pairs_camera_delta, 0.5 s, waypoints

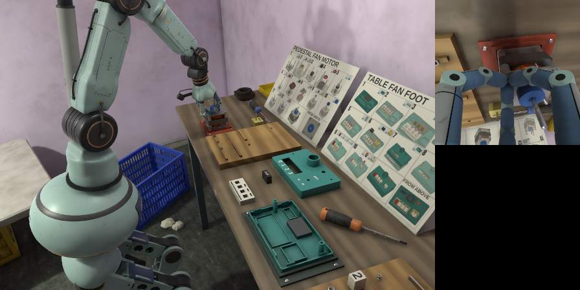R -33 -123 1322, 19 74 65, 26 -67 69, 5, tips 0 -10 132, 10 5 133, -9 5 133. Base. Camera 633, -9 -86 -50

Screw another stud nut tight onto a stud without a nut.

position x=+2 y=-11 z=-25 rotation rx=-1.4 ry=-2.5 rz=-1.3 grip=+12 thumb thumb_x=+0 thumb_y=-6 thumb_z=+0 index index_x=+4 index_y=+2 index_z=+0 middle middle_x=-6 middle_y=+3 middle_z=+0 | base forward=+0 left=+0 turn_left=+0.0
